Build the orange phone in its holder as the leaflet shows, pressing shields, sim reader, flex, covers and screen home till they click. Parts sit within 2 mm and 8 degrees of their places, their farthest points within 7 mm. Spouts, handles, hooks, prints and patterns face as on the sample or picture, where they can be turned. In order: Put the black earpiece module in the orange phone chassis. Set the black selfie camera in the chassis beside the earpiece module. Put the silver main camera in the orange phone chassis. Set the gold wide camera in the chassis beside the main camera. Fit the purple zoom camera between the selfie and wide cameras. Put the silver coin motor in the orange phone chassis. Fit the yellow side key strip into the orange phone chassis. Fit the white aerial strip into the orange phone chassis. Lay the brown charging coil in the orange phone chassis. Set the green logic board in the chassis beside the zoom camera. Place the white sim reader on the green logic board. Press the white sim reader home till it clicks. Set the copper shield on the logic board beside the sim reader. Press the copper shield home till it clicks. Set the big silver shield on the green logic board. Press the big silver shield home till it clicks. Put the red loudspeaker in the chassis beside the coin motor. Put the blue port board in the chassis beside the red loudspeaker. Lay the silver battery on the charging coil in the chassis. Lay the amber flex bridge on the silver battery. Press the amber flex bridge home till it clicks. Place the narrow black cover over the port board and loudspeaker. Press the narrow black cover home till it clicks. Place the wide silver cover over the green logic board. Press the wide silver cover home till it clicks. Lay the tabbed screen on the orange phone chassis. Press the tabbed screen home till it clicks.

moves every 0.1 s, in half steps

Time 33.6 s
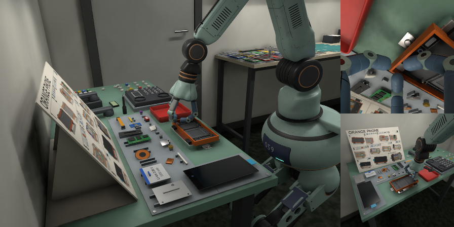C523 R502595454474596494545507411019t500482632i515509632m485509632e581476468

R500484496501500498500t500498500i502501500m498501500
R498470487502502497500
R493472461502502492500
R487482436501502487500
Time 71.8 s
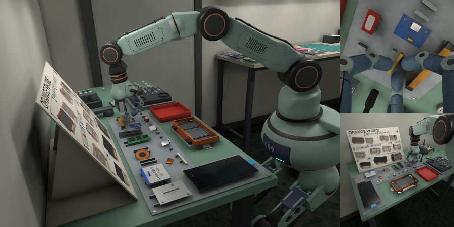C523 R458597471513599505409514460015t500485632i513508633m487507633e534516471

hold
R500504500
R500510500
R501514498
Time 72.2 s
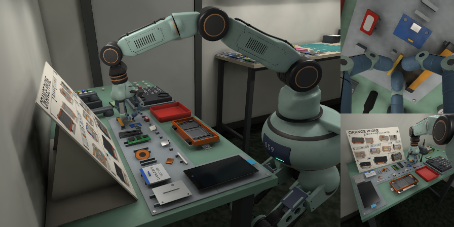C523 R458598471513599505409514460015t500485632i513508633m487507633e534516471

R501514498
R500512500500502500500
R500510500
R500506500
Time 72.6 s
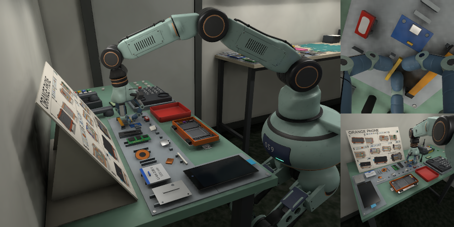C523 R458600471513599505409514461015t500485632i513508633m487507633e533517471

hold
hold
Rt500505500i496497500m505498500
hold
Rt500501500i499499499m501499499
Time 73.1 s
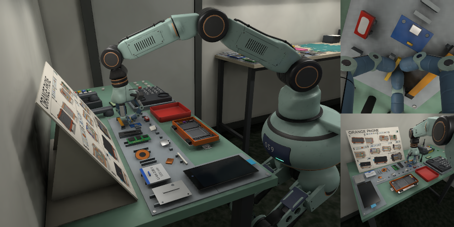C523 R458601471513599505409514461008t500488633i511506633m490506633e533517471

Rt500501499i497499498m502498498
R500498500m502498498
R499480497t500502499
R501460494
